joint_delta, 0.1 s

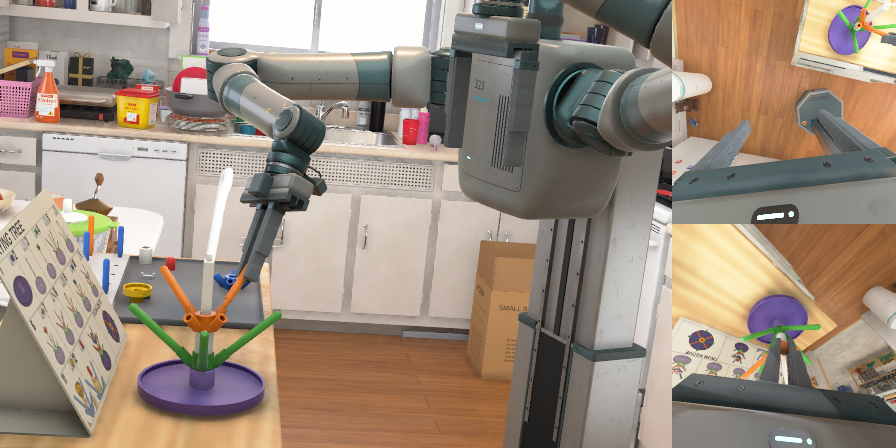R joints 86 31 -101 126 51 -67 -87, 557 -15 1068, 41 32 -85, -25 94 23, 12. L joints 122 71 -87 125 119 -110 60, 403 381 1343, 0 0 -100, 0 -100 0, 128. Torso joints 863. Camera 1136 1488 1519, -43 -88 -22, -90 42 9

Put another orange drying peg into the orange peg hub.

R491491496479492511493489
